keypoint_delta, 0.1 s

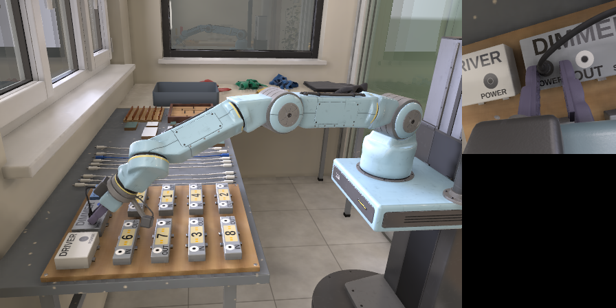R -300 445 711, -68 73 -2, -4 0 100, 22. Camera 500, 1 37 93, 100 -2 0

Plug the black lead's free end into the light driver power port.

R500499499499500501499500501
